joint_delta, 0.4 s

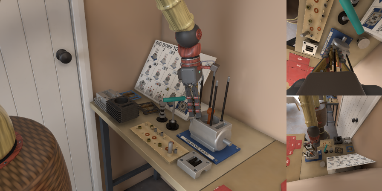R joints 14 31 31 77 -17 36 -102, 663 -201 130, 4 -19 -98, 98 20 1, 10. Torso joints 265. Base. Camera -58 -507 562, 71 54 -44, 61 -79 0

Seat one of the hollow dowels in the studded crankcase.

R501507501497499500502490 B500500500
